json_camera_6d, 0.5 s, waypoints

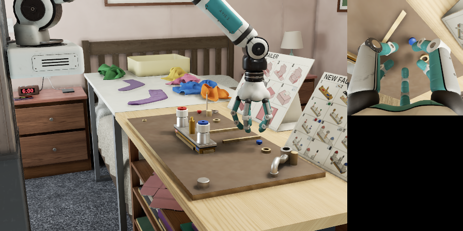R 257 33 1294, 2 97 26, 8 25 -96, 55, tips 0 -35 146, 34 -11 147, 21 29 147, -21 29 147, -33 -10 147. Base. Camera 457, -2 -97 -26
{"arm": {"position": [0.257, 0.033, 1.294], "rotation": [0.996, -0.036, 0.076, 0.083, 0.255, -0.963], "gripper": 0.055, "thumb": [0.000, -0.035, 0.146], "index": [0.034, -0.011, 0.147], "middle": [0.021, 0.029, 0.147], "ring": [-0.021, 0.029, 0.147], "little": [-0.033, -0.010, 0.147]}, "base": [0.000, 0.000, 0.000]}

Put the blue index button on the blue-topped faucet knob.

{"arm": {"position": [0.283, 0.060, 1.308], "rotation": [0.997, -0.045, 0.065, 0.074, 0.254, -0.964], "gripper": 0.055, "thumb": [0.000, -0.036, 0.146], "index": [0.034, -0.011, 0.146], "middle": [0.021, 0.029, 0.146], "ring": [-0.021, 0.028, 0.147], "little": [-0.033, -0.010, 0.147]}, "base": [0.000, 0.000, 0.000]}
